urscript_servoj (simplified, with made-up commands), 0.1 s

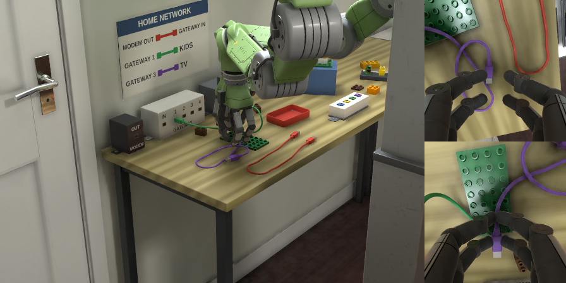R joints -11 1 34 53 146 107 72, 508 -118 40, 0 0 -100, 9 100 0, 0, tips 18 -5 148, 18 7 146, -18 14 146, -18 -10 145. L joints -33 -17 51 59 38 -115 53, 403 -10 72, 0 0 -100, -95 30 0, 20, tips 18 18 146, 18 -18 146, -18 -18 146, -18 18 146. Torso joints 815. Base. Camera -586 1147 756, 62 -67 -42, -74 -67 -2
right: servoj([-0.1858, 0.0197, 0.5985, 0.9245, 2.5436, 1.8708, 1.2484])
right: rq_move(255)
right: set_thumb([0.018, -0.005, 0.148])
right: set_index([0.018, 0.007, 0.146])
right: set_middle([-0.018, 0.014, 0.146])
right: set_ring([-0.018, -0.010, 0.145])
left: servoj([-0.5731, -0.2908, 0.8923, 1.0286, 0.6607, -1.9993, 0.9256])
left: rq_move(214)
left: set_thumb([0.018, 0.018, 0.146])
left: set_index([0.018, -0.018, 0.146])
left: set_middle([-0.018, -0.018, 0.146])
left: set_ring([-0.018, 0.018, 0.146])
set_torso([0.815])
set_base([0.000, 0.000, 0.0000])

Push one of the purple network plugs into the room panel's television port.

right: servoj([-0.1853, 0.0210, 0.5977, 0.9234, 2.5442, 1.8704, 1.2484])
right: set_thumb([0.018, 0.032, 0.120])
right: set_index([0.018, -0.039, 0.108])
right: set_middle([-0.018, -0.032, 0.112])
right: set_ring([-0.018, 0.034, 0.111])
left: servoj([-0.6031, -0.2198, 0.8166, 0.9711, 0.6159, -1.9117, 0.8930])
left: rq_move(213)
left: set_thumb([0.018, 0.019, 0.147])
left: set_index([0.018, -0.018, 0.147])
left: set_middle([-0.018, -0.018, 0.147])
set_base([0.000, 0.000, 0.0002])
